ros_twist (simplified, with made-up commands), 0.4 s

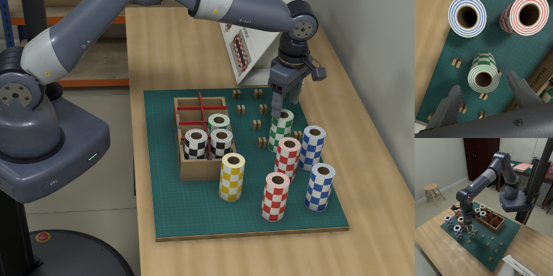R 493 410 1004, 0 1 -100, -1 -100 -1, 66. Base. Camera 1031 -662 1861, -44 63 -63, 79 61 6

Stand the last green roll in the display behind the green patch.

twist: {linear: {x: 0.001, y: -0.001, z: -0.035}, angular: {x: 0.00, y: 0.00, z: 0.00}}
gripper: {position: 0.066}
cmd_vel: {linear: {x: 0.000, y: 0.000}, angular: {z: 0.000}}
